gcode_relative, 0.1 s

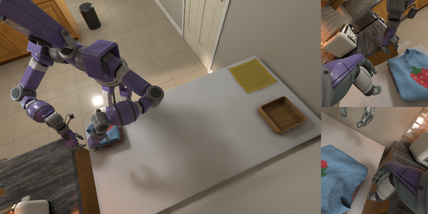R 435 82 885, -14 7 -99, 74 67 -5, 31, tips 15 24 124, 21 70 125, 4 70 126, -12 70 121. L 401 274 1003, -10 9 -99, -79 60 14, 37, tips 15 -21 124, 21 -73 125, 4 -73 125, -13 -74 122. Base. Camera 487 727 1833, -41 -24 -88, -35 93 -9

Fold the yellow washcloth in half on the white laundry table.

T1 G91 G1 X-0.6 Y0.0 Z-4.5 A-0.4 B0.3 C0.0 S31.7
T2 G91 G1 X0.0 Y0.0 Z0.0 A0.0 B0.0 C0.0 S37.5
